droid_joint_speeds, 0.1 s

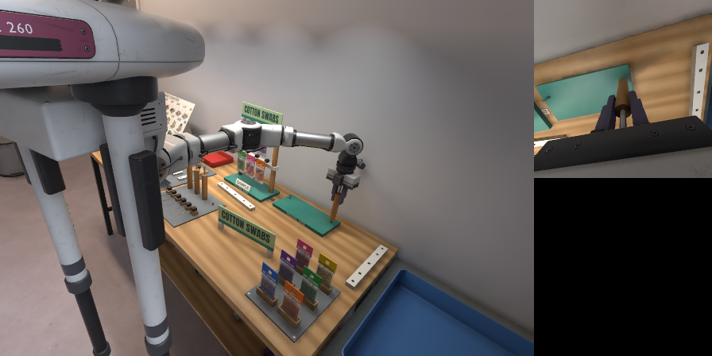R joints 6 90 91 58 89 89 134, 782 -383 910, 0 0 -100, -32 -95 0, 23. Torso joints 657. Base. Camera -124 -495 1404, 81 37 -45, 46 -88 10

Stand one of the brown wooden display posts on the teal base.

[0.00, -0.03, 0.02, 0.00, 0.02, -0.03, 0.00, 1.00, 0.000, 0.000, 0.000, 0.00]
